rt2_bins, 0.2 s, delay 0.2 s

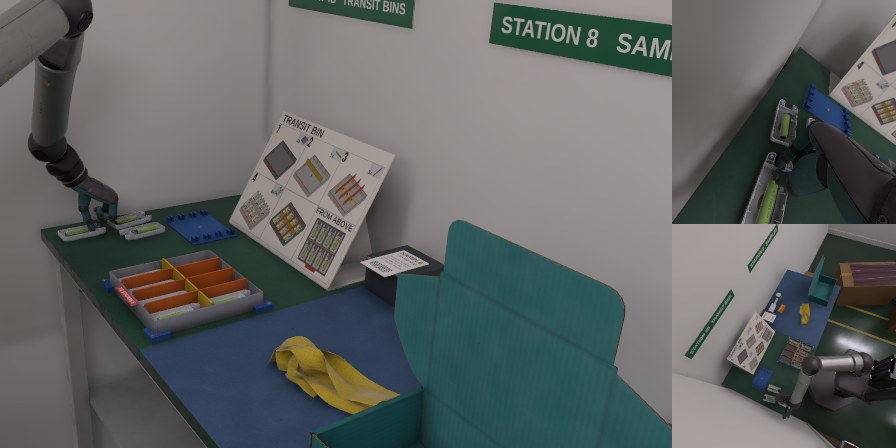R 436 393 17, -8 7 -99, 100 -4 -8, 0, tips 14 36 124, 17 52 126, 6 43 74, -10 40 66, -21 39 60. Base. Camera -36 -1140 651, 56 74 -37, 81 -59 5

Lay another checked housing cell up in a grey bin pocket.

0 128 128 143 129 128 128 255 128 129 128 128 128 128 128 128 127 128 128 127 128 128 127 128 128 128
